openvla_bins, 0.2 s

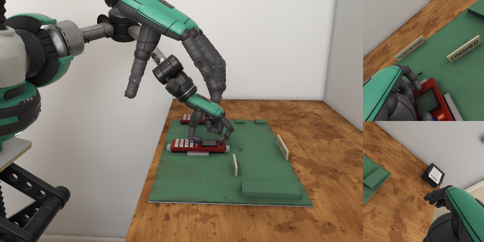R -12 -42 490, 0 95 31, 100 2 -6, 96, tips 15 -12 123, 21 106 124, 4 106 125, -13 107 122, -28 104 102. L 75 59 929, 3 96 26, -100 2 7, 27, tips 16 -17 107, 17 -74 108, 6 -45 65, -10 -43 57, -22 -41 52. Base. Camera 365, 0 -95 -31

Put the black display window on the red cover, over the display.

128 128 128 128 128 128 255 128 128 128 128 128 128 128 128 128 128 128 128 128 128 128 128 128 128 128 128 128 77 128 128 128 128 127 128 128 128 129 128 128 129 128 128 128 128 128 128
